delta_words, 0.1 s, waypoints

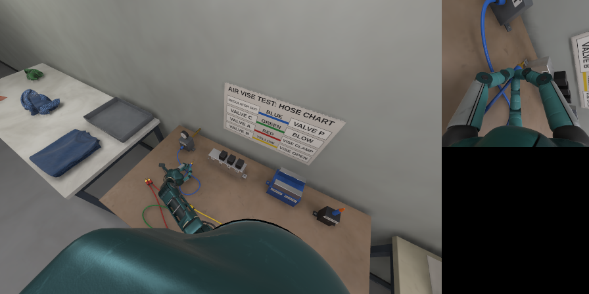R -186 781 444, 41 46 79, 88 -44 -19, 3, tips 0 -11 153, 6 3 151, -11 6 153. Base. Camera 846, 0 80 60, 100 0 0

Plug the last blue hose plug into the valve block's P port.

R right 58 down 9 near 6 cw 1 close 3t500505498i499499500m503498498 B500500500
